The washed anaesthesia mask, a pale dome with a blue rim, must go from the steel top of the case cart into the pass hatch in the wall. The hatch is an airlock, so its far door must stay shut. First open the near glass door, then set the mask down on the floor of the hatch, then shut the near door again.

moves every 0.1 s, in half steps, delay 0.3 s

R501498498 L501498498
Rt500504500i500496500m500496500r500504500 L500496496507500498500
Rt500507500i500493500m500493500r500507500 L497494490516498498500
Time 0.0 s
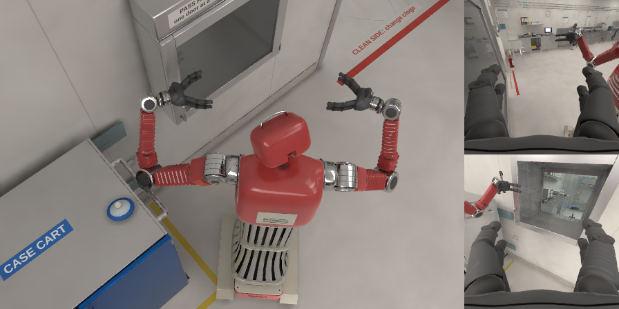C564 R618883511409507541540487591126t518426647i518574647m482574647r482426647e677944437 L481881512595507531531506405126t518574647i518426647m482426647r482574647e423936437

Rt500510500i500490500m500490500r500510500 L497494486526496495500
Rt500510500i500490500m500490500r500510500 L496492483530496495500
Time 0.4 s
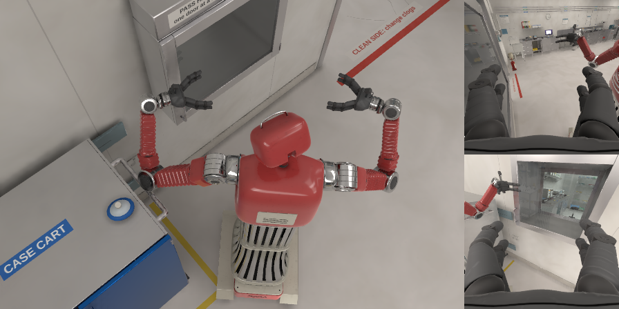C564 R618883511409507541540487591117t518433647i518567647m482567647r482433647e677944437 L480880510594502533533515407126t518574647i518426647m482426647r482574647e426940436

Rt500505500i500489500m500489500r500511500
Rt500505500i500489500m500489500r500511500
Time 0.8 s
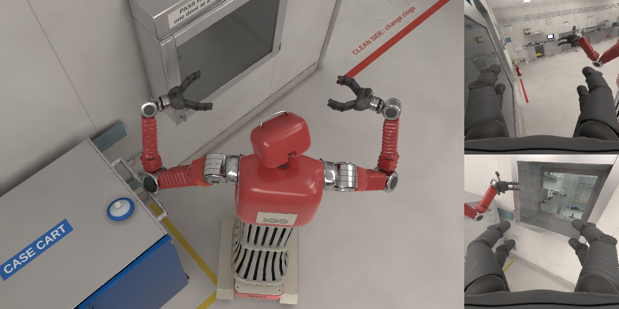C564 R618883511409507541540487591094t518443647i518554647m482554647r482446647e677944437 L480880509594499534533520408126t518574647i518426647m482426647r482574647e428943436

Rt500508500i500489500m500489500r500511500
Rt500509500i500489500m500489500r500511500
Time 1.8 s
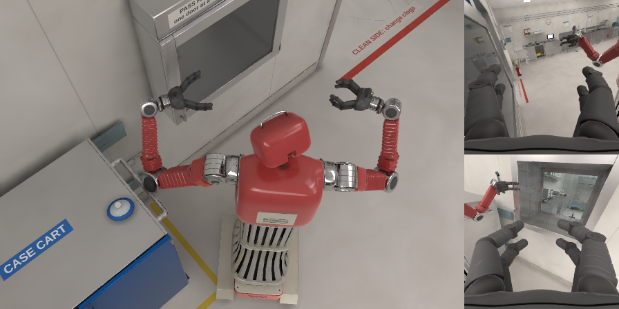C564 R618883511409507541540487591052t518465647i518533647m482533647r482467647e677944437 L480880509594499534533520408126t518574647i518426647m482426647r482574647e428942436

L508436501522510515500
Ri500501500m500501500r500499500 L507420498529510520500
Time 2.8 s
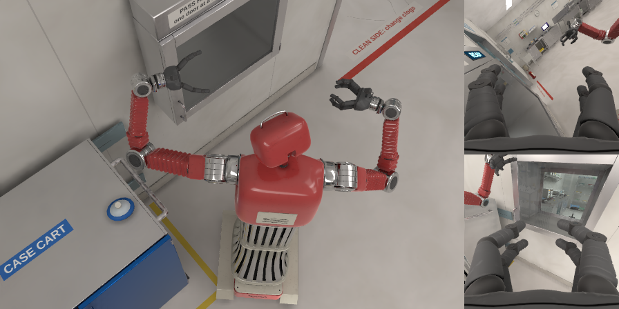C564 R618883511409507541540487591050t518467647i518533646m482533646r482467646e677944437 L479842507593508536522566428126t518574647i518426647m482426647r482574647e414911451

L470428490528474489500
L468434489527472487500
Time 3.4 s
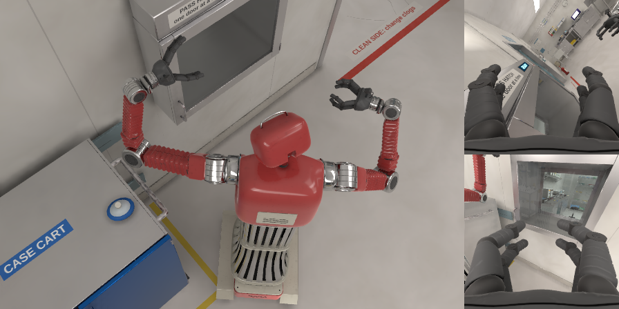C564 R618883511409507541540487591050t518467647i518533646m482533646r482467646e677944437 L468818505579485560545581461126t518574647i518426647m482426647r482574647e413906450

L450460485521474478500e507524498
L448462484521474478500
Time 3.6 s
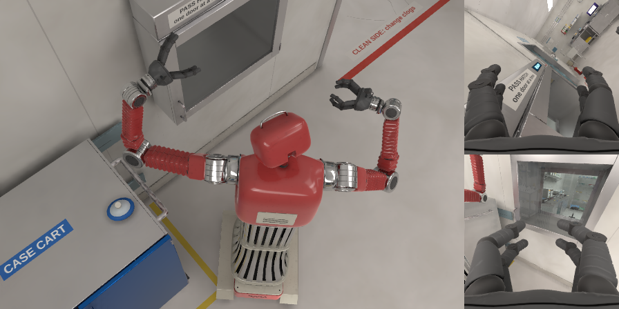C564 R618883511409507541540487591050t518467647i518533646m482533646r482467646e677944437 L464813504572475565553580473126t518574647i518426647m482426647r482574647e413908451

L445466482521474478500
L443472482521474480500
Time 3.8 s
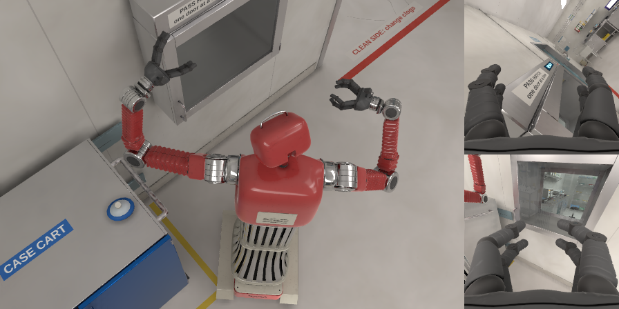C564 R618883511409507541540487591050t518467647i518533646m482533646r482467646e677944437 L458808503563464569561578484126t518574647i518426647m482426647r482574647e414910451

L441476481521472480500
L440480478519472479500
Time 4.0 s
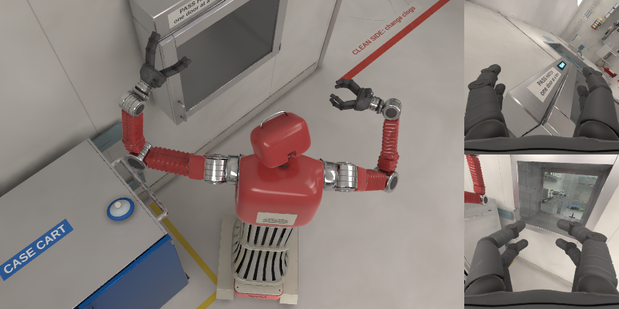C564 R618883511409507541540487591050t518467647i518533646m482533646r482467646e677944437 L452805501553454571568573496126t518574647i518426647m482426647r482574647e415913451

L439482476520472478500
L439486476517472479500
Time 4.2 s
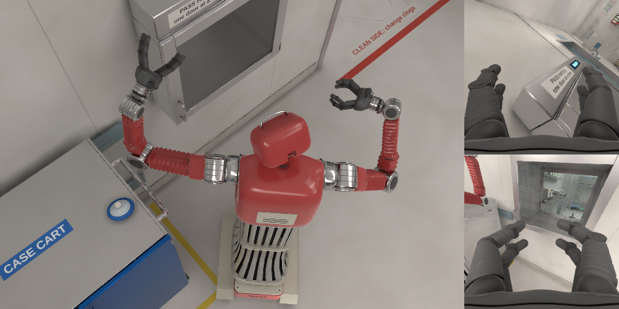C564 R618883511409507541540487591050t518467647i518533646m482533646r482467646e677944437 L445802499542446572573568509126t518574647i518426647m482426647r482574647e416916452

L436490477517470479500
L436492477514470480500
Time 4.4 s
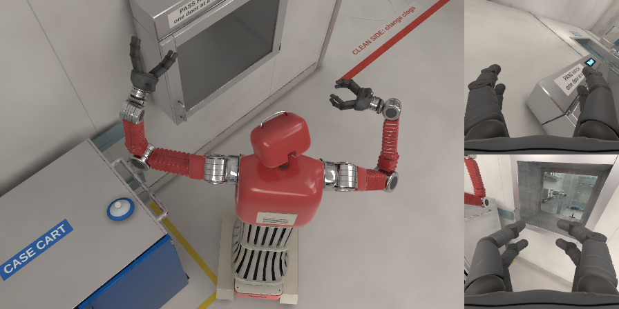C564 R618883511409507541540487591050t518467647i518533646m482533646r482467646e677944437 L438800497530438572576561521126t518574647i518426647m482426647r482574647e418919452

L436494477514470480500
L437496475513468479500
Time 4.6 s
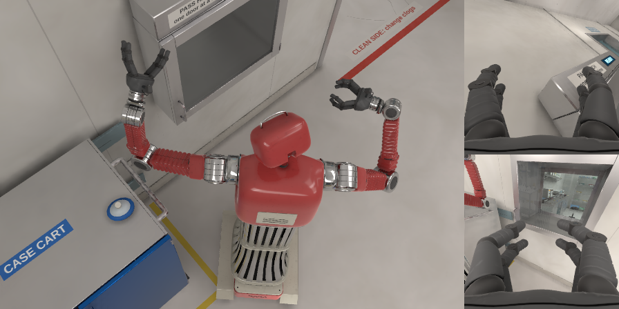C564 R618883511409507541540487591050t518467647i518533646m482533646r482467646e677944437 L431799494518432571578554533126t518574647i518426647m482426647r482574647e419921453

L437500475513468479500
L437502475511468478500
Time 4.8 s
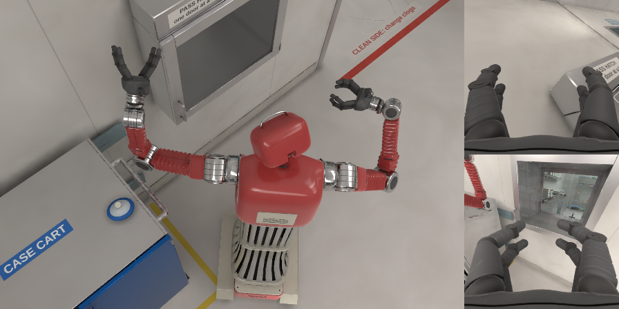C564 R618883511409507541540487591050t518467647i518533646m482533646r482467646e677944437 L424798492505427568577546544126t518574647i518426647m482426647r482574647e421923454

L440504476509470478500
L441506475510468476500
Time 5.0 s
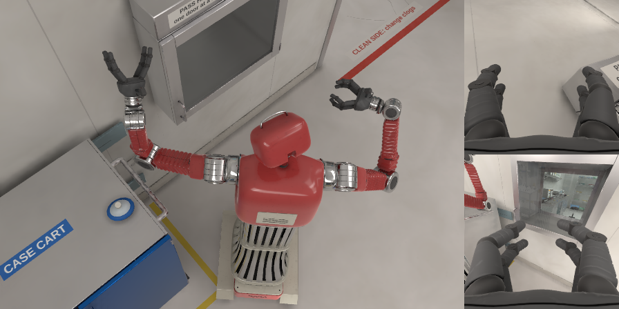C564 R618883511409507541540487591050t518467647i518533646m482533646r482467646e677944437 L417799489491424565575538555126t518574647i518426647m482426647r482574647e423925456

L442510473508468475500
L442512473508470475500
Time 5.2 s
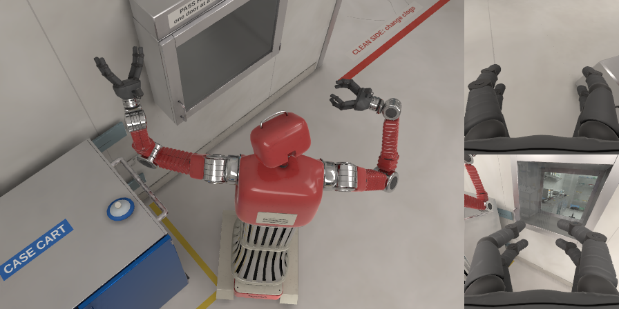C564 R618883511409507541540487591050t518467647i518533646m482533646r482467646e677944437 L410799487478424561571530564126t518574647i518426647m482426647r482574647e424925459

L445512472506470474500
L448514469507470472500
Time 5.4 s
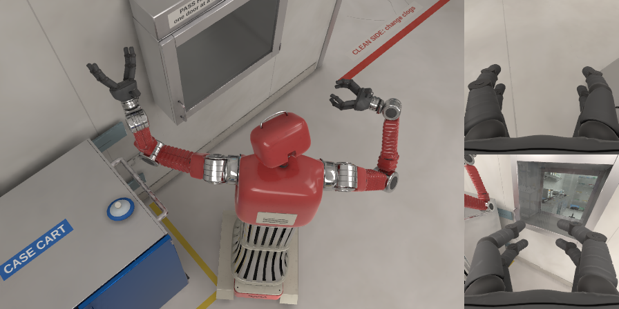C564 R618883511409507541540487591050t518467647i518533646m482533646r482467646e677944437 L403800484465424555565522573126t518574647i518426647m482426647r482574647e426926462

L452518468507472472500
R494498500 L455520467507472472500
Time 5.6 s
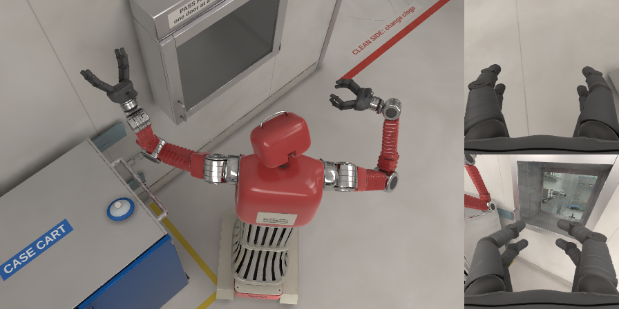C564 R618883511409507541540487591050t518467647i518533646m482533646r482467646e677944437 L397802481452427549559515580126t518574647i518426647m482426647r482574647e428925466

R471498503496498499500 L458522466505472472500
R445498508491496494500 L461524463505472470500
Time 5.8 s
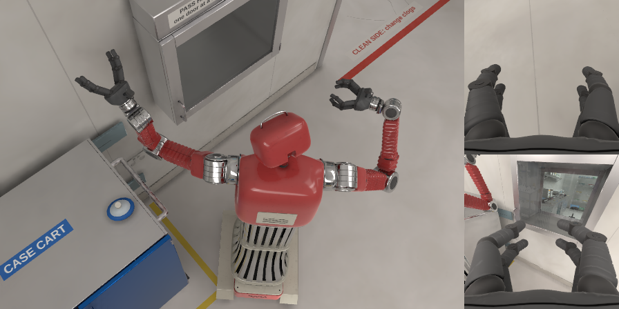C564 R618883511409507541540487591050t518467647i518533646m482533646r482467646e677944437 L392804478440431542551507586126t518574647i518426647m482426647r482574647e430925470

R422500512490494494500 L464526460505474470500e509486521
R404504514488494493500 L469528460505474470500e506486517
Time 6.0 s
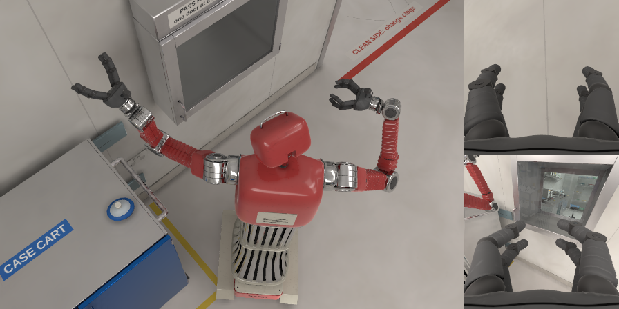C564 R615884511409508540539488591050t518467647i518533646m482533646r482467646e677944438 L387807474430437534542501591126t518574647i518426647m482426647r482574647e432923473

R394506512487494495500 L472532457505474470500
R392508511487494495500e474488565 L476536458507476471500
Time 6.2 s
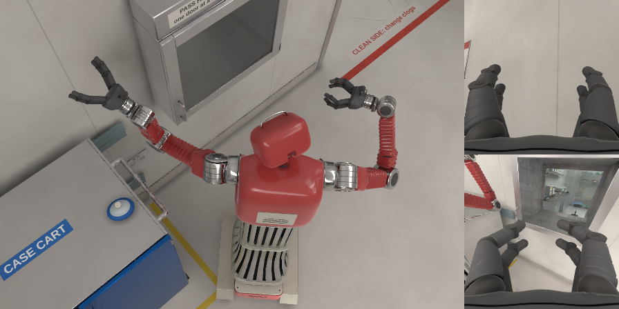C564 R608884513408512538537491592050t518467647i518533646m482533646r482467646e677941442 L383810470420445525533495594126t518574647i518426647m482426647r482574647e433922475

R392510511489494496500e462492569 L479538455508476469500
R391510509489496496500e456494569 L482540454506476468500
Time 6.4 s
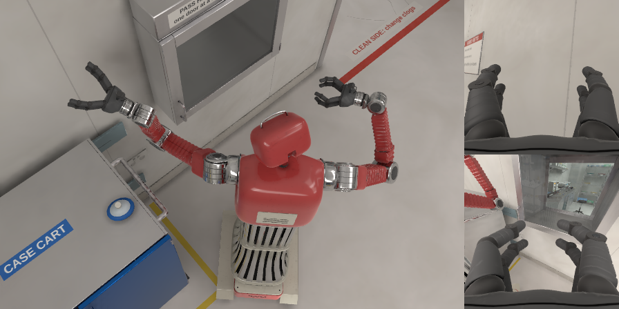C564 R596885514408516535535494594050t518467647i518533646m482533646r482467646e676939448 L379814465413454516524490597126t518574647i518426647m482426647r482574647e434920477

R392512507490496494500e451494564 L486540454506478468500
R393516505491496494500e443496562 L491542453506478468500
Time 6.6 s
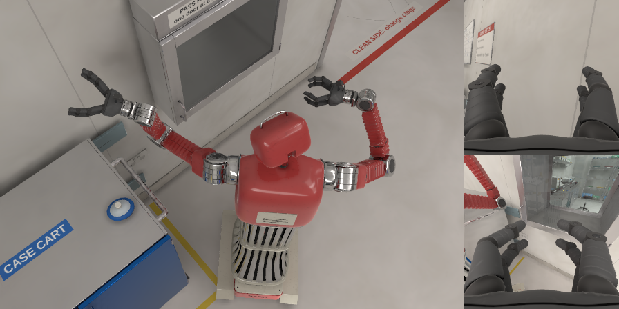C564 R585887516407519532532498595050t518467647i518533646m482533646r482467646e672938456 L377819460407463507514485598126t518574647i518426647m482426647r482574647e435918479

R391520504491498494500e436500559 L495548453506476468500
R393522503492500493500 L497550454506478468500
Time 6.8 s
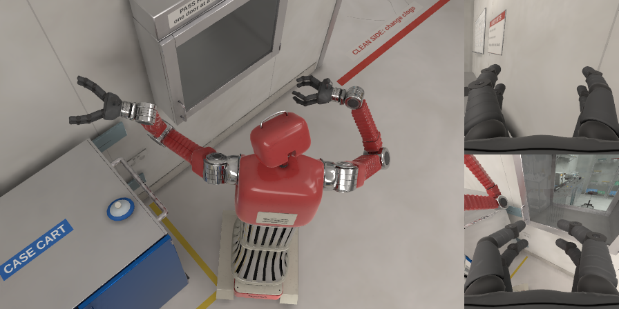C564 R574888517407522530531501595050t518467647i518533646m482533646r482467646e667937463 L375823455403474499504482598126t518574647i518426647m482426647r482574647e435916480

R392524502492500493500 L502552451509478467500
R394528501494500493500 L505552450509478467500
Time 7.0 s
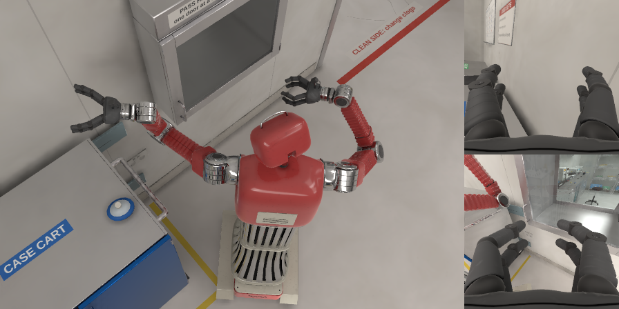C564 R562891517407525528530504595050t518467647i518533646m482533646r482467646e661937469 L374829450402486490493480598126t518574647i518426647m482426647r482574647e435915481

R395532499496502494500 L509554450509478467500e496490500
R397532498496502494500 L513556451509480467500e493492497
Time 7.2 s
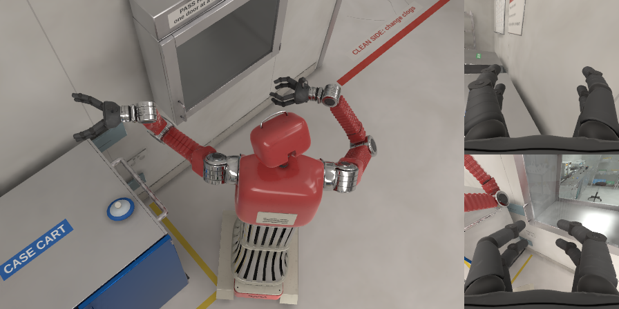C564 R551893518408528527530505595050t518467647i518533646m482533646r482467646e653937475 L374835445402498482483479596126t518574647i518426647m482426647r482574647e435913482

R398534496497502497500 L517558451509480467500
R398536496499504497500 L520558450509480467500e510484517
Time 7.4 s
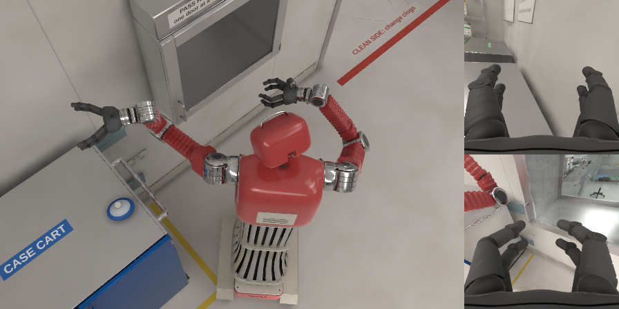C564 R539897518409531527530506595050t518467647i518533646m482533646r482467646e645938479 L375841440404510475473479594126t518574647i518426647m482426647r482574647e435912482

R398540496 L524562449509480467500e522478530
R398542496 L529564449510480465500e531470540
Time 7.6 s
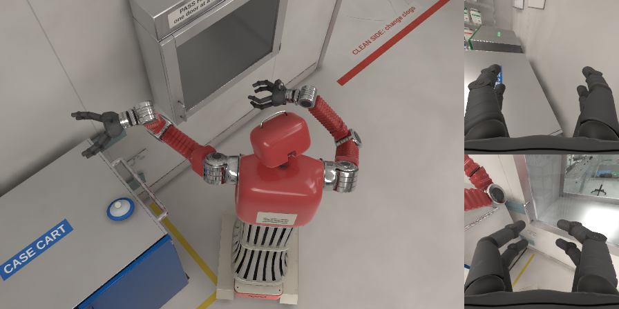C564 R528901518409533527531507595050t518467647i518533646m482533646r482467646e637939481 L377848434408522468464480591126t518574647i518426647m482426647r482574647e434911482

R405546497502502501500 L532566450511480466500e524472531
R405548495504504501500 L535568449511482466500e523468529
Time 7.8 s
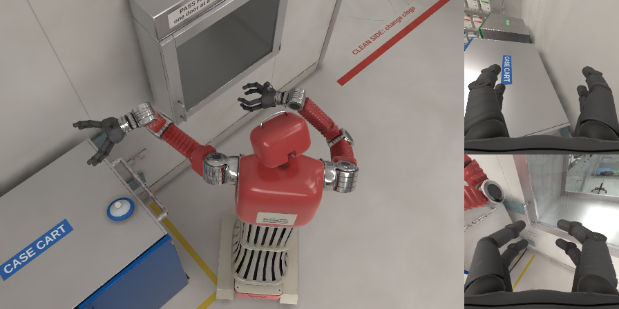C564 R517905518410533528532507595050t518467647i518533646m482533646r482467646e628940482 L380855429414534463455482587126t518574647i518426647m482426647r482574647e436909485

R404554492506502502500 L538572446511482466500e514474519
R405554490505500504500 L543574446513484467500e506478511
